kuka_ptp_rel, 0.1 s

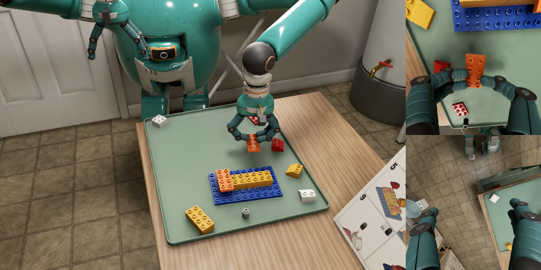R joints 135 61 -67 117 122 -98 1, 363 -80 210, 0 0 -100, 0 100 0, 126, tips 0 -75 146, 12 74 147, -12 74 147. L joints 130 78 -106 101 -73 74 -41, 521 274 40, 0 0 -100, 8 -100 0, 19, tips 0 20 129, 12 -16 130, -12 -17 131. Torso joints 387. Base. Camera 1236 183 658, -76 -4 -64, -3 100 -3

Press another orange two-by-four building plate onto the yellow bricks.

L: PTP_REL {A1 -0.81, A2 -3.09, A3 1.02, A4 -7.40, A5 1.24, A6 1.78, A7 -2.69}
L: GRIP(4.3)
